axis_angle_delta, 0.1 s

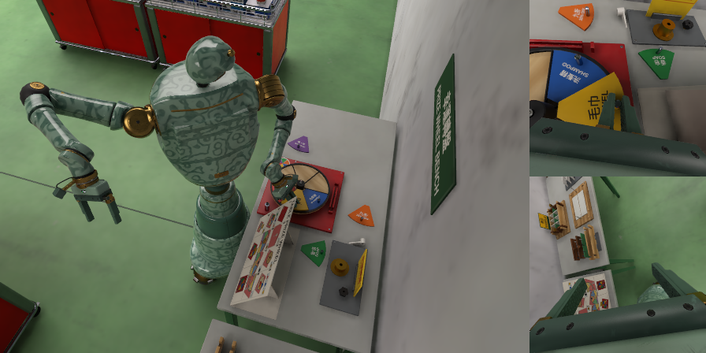R 321 -422 505, 54 2 -84, -57 -73 -37, 110. L 260 296 95, 53 39 -75, 60 -80 0, 11. Base. Camera 1011 -176 1501, -54 23 -81, 36 93 2

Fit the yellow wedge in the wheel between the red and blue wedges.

right position: 0.0 0.0 0.0
left position: -0.1 -0.3 -0.9; rotation: -0.87 0.35 -0.35 0.3; gripper: 0.0
